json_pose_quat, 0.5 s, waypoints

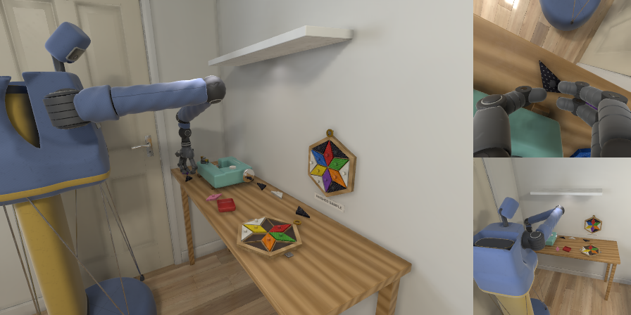R 605 74 857, -1 0 -100, -32 95 0, 17, tips 0 -21 158, 15 19 160, -15 19 160. Base. Camera 162 -1351 1355, 47 84 -27, 87 -50 -4
{"arm": {"position": [0.605, 0.074, 0.857], "rotation": [0.005, 0.160, -0.987, 0.000], "gripper": 0.017, "thumb": [0.000, -0.021, 0.158], "index": [0.015, 0.019, 0.160], "middle": [-0.015, 0.019, 0.160]}, "base": [0.000, 0.000, 0.000]}

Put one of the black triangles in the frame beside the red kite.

{"arm": {"position": [0.604, 0.075, 0.834], "rotation": [0.003, 0.164, -0.986, -0.003], "thumb": [0.000, -0.020, 0.159], "middle": [-0.015, 0.018, 0.160]}}
